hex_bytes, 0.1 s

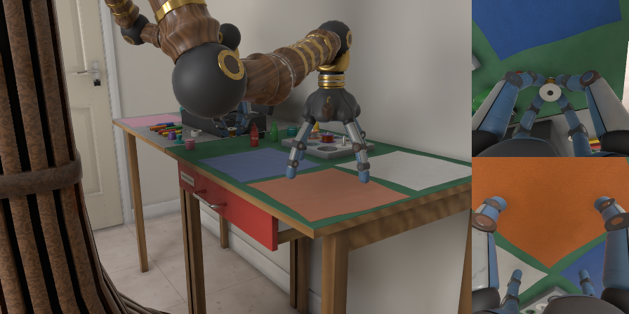R 211 275 936, 0 100 0, -49 0 87, 195, tips 0 -110 179, 109 0 179, 0 109 179, -109 0 179. L -25 255 1287, 0 100 0, -54 0 -84, 34, tips 0 27 179, 27 0 179, 0 -27 178, -26 0 179. Base. Camera 1134, -1 26 97, 100 3 0

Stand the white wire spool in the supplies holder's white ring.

8008008008008008000008008008008008008008008008008008008008387EC731800800800E73800800800800800800800800800800800800800800800
